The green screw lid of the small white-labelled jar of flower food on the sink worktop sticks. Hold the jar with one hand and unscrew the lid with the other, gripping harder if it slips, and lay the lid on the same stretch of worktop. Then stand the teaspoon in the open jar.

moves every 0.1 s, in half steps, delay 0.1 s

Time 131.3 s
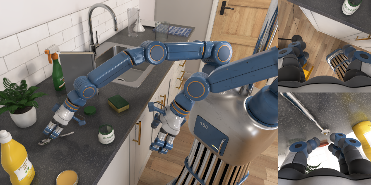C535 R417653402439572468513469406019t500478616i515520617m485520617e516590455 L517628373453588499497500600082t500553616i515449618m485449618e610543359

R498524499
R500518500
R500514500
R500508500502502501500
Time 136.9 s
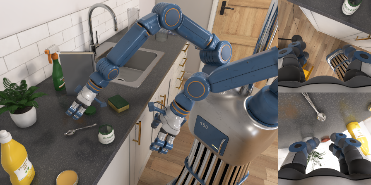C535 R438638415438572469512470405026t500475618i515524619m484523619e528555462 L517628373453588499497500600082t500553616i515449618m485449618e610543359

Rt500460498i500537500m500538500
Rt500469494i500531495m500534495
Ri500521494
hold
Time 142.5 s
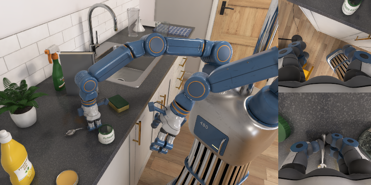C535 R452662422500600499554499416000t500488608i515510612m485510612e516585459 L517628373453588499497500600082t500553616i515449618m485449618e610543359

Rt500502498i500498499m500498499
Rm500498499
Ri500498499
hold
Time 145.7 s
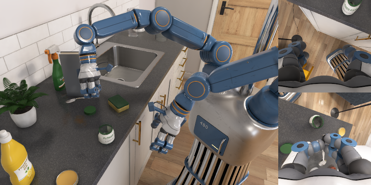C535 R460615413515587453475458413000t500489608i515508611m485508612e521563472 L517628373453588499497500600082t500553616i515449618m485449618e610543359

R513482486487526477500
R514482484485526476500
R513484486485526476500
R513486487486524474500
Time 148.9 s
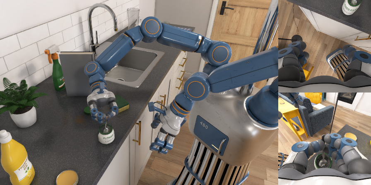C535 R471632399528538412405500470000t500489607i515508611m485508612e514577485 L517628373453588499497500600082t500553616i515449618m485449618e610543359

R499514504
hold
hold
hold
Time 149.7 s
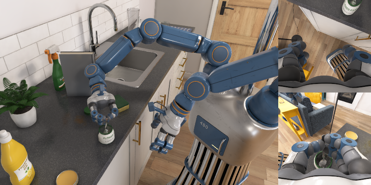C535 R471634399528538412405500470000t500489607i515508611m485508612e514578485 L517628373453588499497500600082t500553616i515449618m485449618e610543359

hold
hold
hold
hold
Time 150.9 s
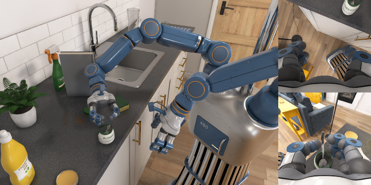C535 R471634399528538412405500470014t500480608i515516609m485518611e514578485 L517628373453588499497500600082t500553616i515449618m485449618e610543359

hold
hold
R498492512
R494482525
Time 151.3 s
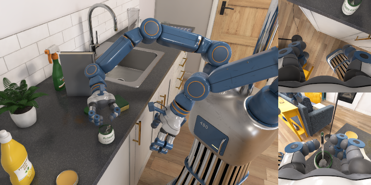C535 R471634400528538412405500470019t500478608i515520610m485520609e514578485 L517628373453588499497500600082t500553616i515449618m485449618e610543359

R488468540
R485458552
R483450557
R483446556
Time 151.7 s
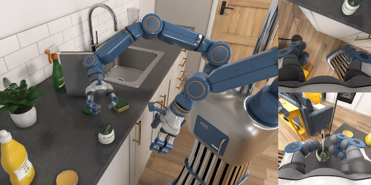C535 R468626409528538412405500470019t500478608i515520610m485521609e515575489 L517628373453588499497500600082t500553616i515449618m485449618e610543359

R484446554
R485446550
R488454540
R490466528
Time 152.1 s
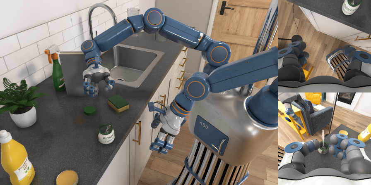C535 R464614421528538412405500470019t500478608i515520610m485521609e518569494 L517628373453588499497500600082t500553616i515449618m485449618e610544359

R496480513
R499494504
hold
R502500501
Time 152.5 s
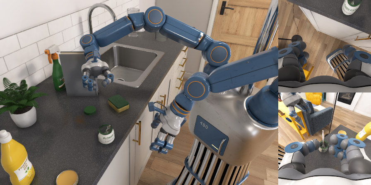C535 R463611424528538412405500470019t500478608i515520610m485521609e518568495 L517628373453588499497500600082t500553616i515449618m485449618e610543359

hold
hold
hold
hold
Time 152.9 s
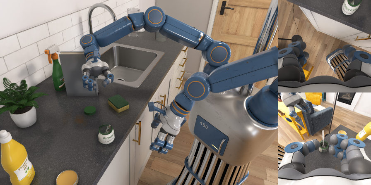C535 R463611424528538412405500470019t500478608i515520610m485521609e518568495 L517628373453588499497500600082t500553616i515449618m485449618e610543359

hold
hold
hold
hold
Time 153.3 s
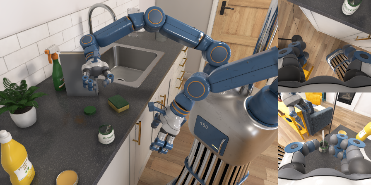C535 R463611424528538412405500470019t500478608i515520610m485521609e518568495 L517628373453588499497500600082t500553616i515449618m485449618e610543359

hold
hold
hold
hold
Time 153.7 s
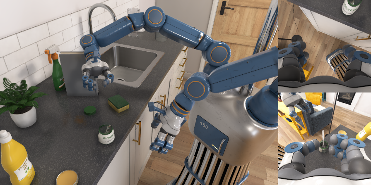C535 R463611424528538412405500470019t500478608i515520610m485521609e518568495 L517628373453588499497500600082t500553616i515449618m485449618e610543359

hold
hold
hold
hold
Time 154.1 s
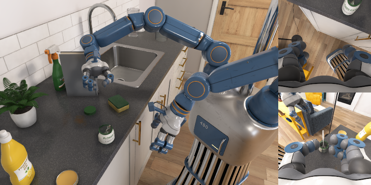C535 R463611424528538412405500470019t500478608i515520610m485521609e518568495 L517628373453588499497500600082t500553616i515449618m485449618e610543359

done
